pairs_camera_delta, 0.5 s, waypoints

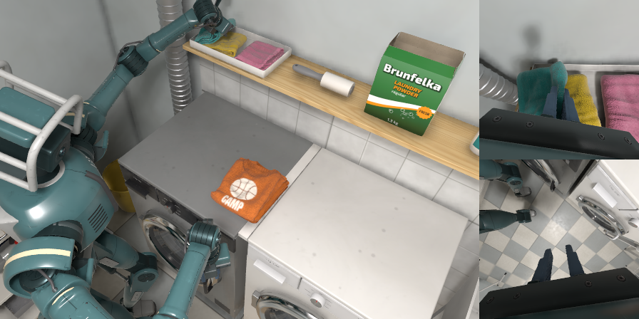R -82 320 1029, 0 67 74, 97 -18 17, 26. L -57 -481 1359, 24 -9 97, 75 65 -13, 9. Base. Camera 1998, 1 -66 -75

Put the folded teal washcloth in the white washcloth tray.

R: position x=+0 y=+0 z=+0 | L: position x=+18 y=+16 z=-1 rotation rx=+3.5 ry=-3.4 rz=+3.0 grip=-3 | base forward=+0 left=+0 turn_left=+0.0
